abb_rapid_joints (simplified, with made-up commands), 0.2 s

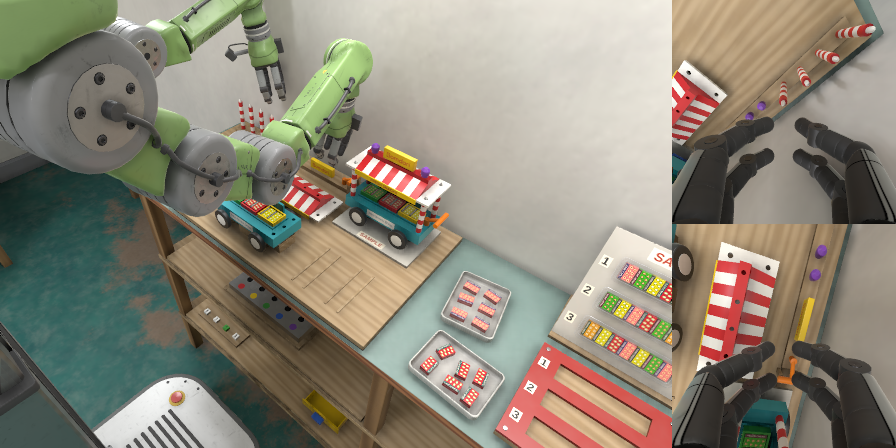R joints -13 36 8 63 149 122 136, 641 -16 134, 10 22 -97, 94 28 16, 16, tips 19 -16 146, 18 16 146, -18 15 147, -18 -16 147. L joints 6 33 38 33 49 -118 -97, 685 219 181, 15 -14 -98, 68 73 -1, 20, tips 18 18 147, 18 -18 147, -18 -18 146, -18 18 147. Torso joints 787. Base. Camera -24 -585 732, 56 46 -69, 66 -75 4
T_ROB_R: MoveAbsJ [-13.3,36.4,8.2,62.9,149.1,121.8,136.2], v10, fine, tool0;
T_ROB_R: g_MoveTo 16.1;
T_ROB_R: Set_thumb [18.9,-16.1,146.4];
T_ROB_R: Set_index [18.4,16.0,146.5];
T_ROB_R: Set_middle [-18.4,15.4,146.8];
T_ROB_R: Set_ring [-18.4,-15.8,146.6];
T_ROB_L: MoveAbsJ [5.7,32.8,38.5,32.6,49.0,-118.1,-97.5], v10, fine, tool0;
T_ROB_L: g_MoveTo 19.9;
T_ROB_L: Set_thumb [18.3,17.9,146.9];
T_ROB_L: Set_index [18.4,-18.0,146.6];
T_ROB_L: Set_middle [-18.4,-17.8,146.4];
T_ROB_L: Set_ring [-18.4,17.7,146.7];
Set_torso [786.7];
Set_base [0.0,0.0,0.0];

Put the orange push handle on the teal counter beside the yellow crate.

T_ROB_R: MoveAbsJ [-11.5,42.7,3.6,56.6,155.0,113.1,150.7], v200, fine, tool0;
T_ROB_R: g_MoveTo 16.5;
T_ROB_R: Set_thumb [18.9,-16.3,146.5];
T_ROB_R: Set_index [18.4,16.4,146.8];
T_ROB_R: Set_middle [-18.4,15.7,146.9];
T_ROB_R: Set_ring [-18.4,-16.1,146.7];
T_ROB_L: MoveAbsJ [5.7,32.5,38.8,32.8,49.1,-118.3,-97.4], v10, fine, tool0;
T_ROB_L: g_MoveTo 19.5;
T_ROB_L: Set_index [18.4,-17.7,146.7];
T_ROB_L: Set_middle [-18.4,-18.5,146.4];
T_ROB_L: Set_ring [-18.4,17.6,146.7];
